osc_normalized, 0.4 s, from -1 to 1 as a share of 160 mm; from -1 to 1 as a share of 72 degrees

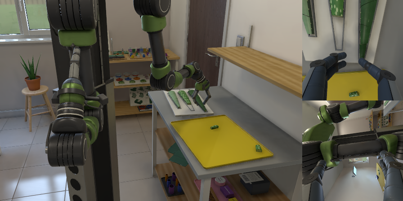R 117 -262 1303, -57 81 14, -12 9 -99, 126, tips 0 -75 146, 12 74 147, -12 74 147. L 167 701 871, 0 0 -100, 83 56 0, 28, tips 0 23 144, 12 -23 146, -12 -22 146. Base. Camera 638 -775 1530, -45 80 -39, 87 49 0

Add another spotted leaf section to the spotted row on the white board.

[0.001, -0.002, 0.000, 0.000, 0.000, 0.000, -1.00, 0.000, 0.000, 0.000, 0.000, 0.000, 0.000, 0.000, 0.000, 0.000, 0.580, -0.387, 0.001, -0.004, -0.004, -0.062, 0.51, 0.000, 0.013, 0.006, 0.000, -0.007, 0.006, 0.000, -0.011, 0.006, 0.000, 0.000, 0.000]
